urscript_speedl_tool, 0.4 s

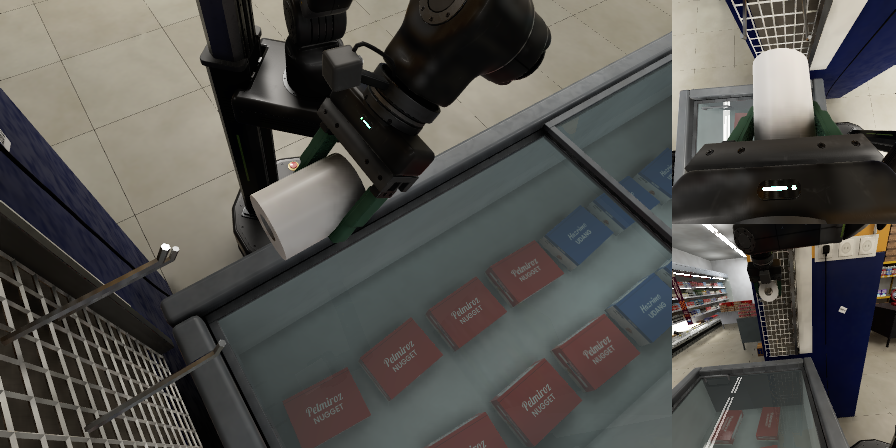R 1 384 239, -51 79 -33, -54 0 84, 72. Camera 919, 4 87 49, 100 -4 0

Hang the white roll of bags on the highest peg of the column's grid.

speedl(in_tool([0.113, -0.005, -0.031, 0.00, 0.00, 0.00]), a=5)
rq_move(95)
